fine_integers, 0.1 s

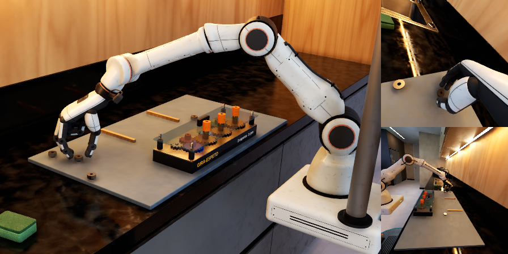R 749 347 45, 0 0 -100, 76 65 0, 33, tips 21 39 177, 33 93 178, 9 94 177, -14 57 94, -30 56 85. Base. Camera -362 1471 736, 50 -79 -36, -83 -55 5
74890,34738,4510,13191,28511,-73,3268,2132,3944,17687,3331,9314,17787,897,9370,17736,-1404,5733,9358,-3000,5571,8462,0,0,0

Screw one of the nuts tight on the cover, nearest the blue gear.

74832,34706,3570,13201,28487,-34,3266,2139,3941,17691,3327,9306,17787,895,9371,17732,-1409,5736,9357,-2967,5570,8451,-1,-9,1
